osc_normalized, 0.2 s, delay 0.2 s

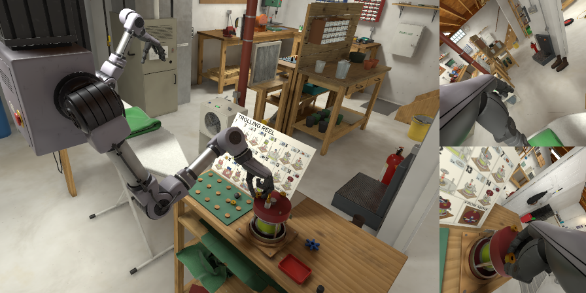R 478 -419 161, -19 -25 -95, 71 -70 4, 16, tips 14 31 124, 22 63 125, 5 62 124, -11 40 59, -27 38 54. L 592 425 416, 0 0 -100, -100 0 0, 96, tips 15 12 123, 26 -105 124, 5 -106 125, -16 -106 122, -40 -102 103. Base. Camera -188 -868 805, 61 61 -51, 73 -68 7

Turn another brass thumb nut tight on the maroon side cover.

[0.002, 0.001, 0.002, 0.002, -0.007, 0.320, 0.64, -0.004, -0.006, -0.002, 0.000, 0.000, 0.000, 0.000, 0.008, -0.002, 0.000, 0.000, 0.000, 0.000, 0.000, 0.000, 0.000, 0.000, 0.000, 0.000, 0.000, 0.000, -1.00, 0.000, 0.000, 0.000, 0.000, 0.000, 0.000, 0.000, 0.000, 0.000, 0.000, 0.000, 0.000, 0.000, 0.000, 0.000, 0.000, 0.000, 0.000]
